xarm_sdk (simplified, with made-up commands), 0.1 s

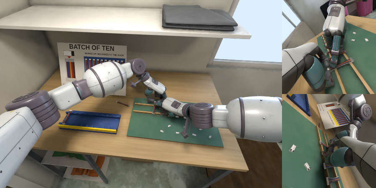R 667 -154 20, 44 -8 -89, 63 74 25, 0, tips 44 96 117, 40 135 150, 7 50 80. L 732 -90 18, -5 -2 -100, 12 99 -3, 4, tips 23 -40 133, 27 -72 136, 9 -56 78. Base. Head 0 46. Camera 200 0 631, 70 0 -71, 0 -100 0
right.set_servo_cartesian([666.6, -154.4, 20.2, 164.4, 22.0, 133.7])
right.set_gripper_position(0)
right.move_thumb(44.0, 96.1, 116.8)
right.move_index(40.2, 135.4, 149.6)
right.move_middle(7.3, 49.6, 80.2)
left.set_servo_cartesian([732.2, -89.6, 18.3, -178.2, -2.6, 172.9])
left.set_gripper_position(27)
left.move_thumb(23.3, -40.1, 133.3)
left.move_index(26.8, -72.5, 135.5)
left.move_middle(9.0, -56.1, 78.3)
base.move(0.0, 0.0, 0.0)
head.move(-0.1, 45.7)

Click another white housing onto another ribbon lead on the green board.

right.set_servo_cartesian([666.0, -156.5, 4.3, 169.3, 23.0, 135.6])
right.move_thumb(44.0, 96.0, 117.0)
right.move_index(45.2, 117.5, 154.6)
right.move_middle(7.3, 49.6, 80.1)
left.set_servo_cartesian([732.1, -89.5, 16.3, -178.2, -2.6, 168.9])
left.set_gripper_position(0)
left.move_thumb(24.8, -48.2, 129.7)
left.move_index(27.8, -66.0, 132.3)
left.move_middle(9.0, -56.1, 78.2)
